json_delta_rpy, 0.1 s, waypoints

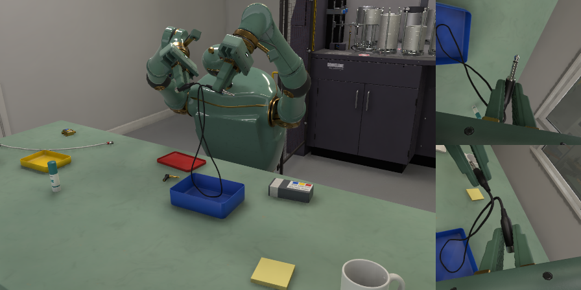R 740 136 1158, 71 55 -45, 67 -30 68, 14. L 744 245 1160, 62 -22 -75, 78 3 63, 12. Camera 1622 710 1387, -82 -44 -36, -46 88 -3

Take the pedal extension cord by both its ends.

{"right": {"position": {"x": 15.8, "y": 6.3, "z": -51.3}, "rotation": {"roll": 1.1, "pitch": 4.3, "yaw": -0.3}, "grip": 0.00}, "left": {"position": {"x": 14.6, "y": -5.9, "z": -51.0}, "rotation": {"roll": 0.6, "pitch": 2.3, "yaw": -1.1}, "grip": 0.00}}
